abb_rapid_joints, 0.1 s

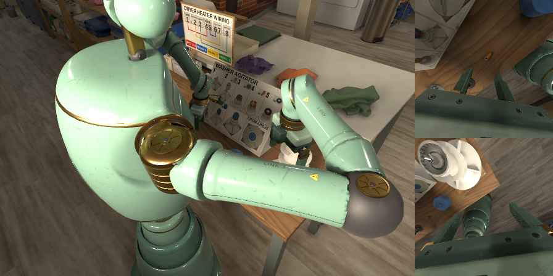R joints 102 49 -93 127 -120 108 -137, 369 -182 309, 0 0 -100, 0 -100 0, 110. L joints 82 64 -116 135 86 -87 64, 262 271 120, -8 6 -99, -63 -78 0, 50. Torso joints 376. Base. Camera 14 -573 850, 23 69 -68, 93 -36 -5
T_ROB_R: MoveAbsJ [102.1,48.8,-93.4,126.6,-119.6,107.7,-136.9], vmax, fine, tool0;
T_ROB_R: g_MoveTo 110.0;
T_ROB_L: MoveAbsJ [81.7,64.4,-116.2,135.4,86.0,-87.0,63.8], vmax, fine, tool0;
T_ROB_L: g_MoveTo 49.6;
Set_torso [375.9];
Set_base [0.0,0.0,0.0];

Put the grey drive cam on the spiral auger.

T_ROB_R: MoveAbsJ [102.1,48.8,-93.4,126.6,-119.6,107.7,-136.8], vmax, fine, tool0;
T_ROB_L: MoveAbsJ [82.2,76.8,-116.3,136.7,83.8,-84.6,44.5], vmax, fine, tool0;
Set_base [-0.2,0.1,0.0];
